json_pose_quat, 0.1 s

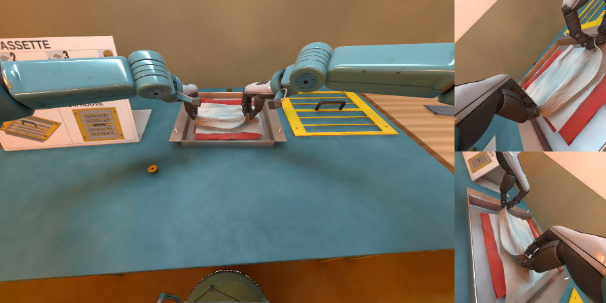R 613 -75 72, 10 9 -99, 78 61 13, 0, tips 16 40 125, 21 56 125, 3 50 127. L 627 113 66, 13 -2 -99, -97 18 -13, 0, tips 14 -38 125, 17 -51 126, 5 -43 122. Base. Head 0 50. Camera 197 0 378, 64 0 -77, 0 -100 0
{"right": {"position": [0.613, -0.075, 0.072], "rotation": [0.026, 0.435, 0.898, 0.061], "gripper": 0.000, "thumb": [0.016, 0.040, 0.125], "index": [0.021, 0.056, 0.125], "middle": [0.003, 0.050, 0.127]}, "left": {"position": [0.627, 0.113, 0.066], "rotation": [0.045, -0.639, 0.766, -0.050], "gripper": 0.000, "thumb": [0.014, -0.038, 0.125], "index": [0.017, -0.051, 0.126], "middle": [0.005, -0.043, 0.122]}, "base": [0.000, 0.000, 0.000], "head": [0.000, 0.871]}

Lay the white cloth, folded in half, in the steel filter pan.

{"right": {"position": [0.606, -0.077, 0.065], "rotation": [0.015, 0.482, 0.875, 0.029], "thumb": [0.017, 0.061, 0.116], "index": [0.020, 0.044, 0.120], "middle": [0.005, 0.040, 0.122]}, "left": {"position": [0.617, 0.110, 0.058], "rotation": [0.021, -0.640, 0.767, -0.025], "thumb": [0.018, -0.058, 0.117], "index": [0.020, -0.035, 0.119]}, "head": [-0.002, 0.872]}
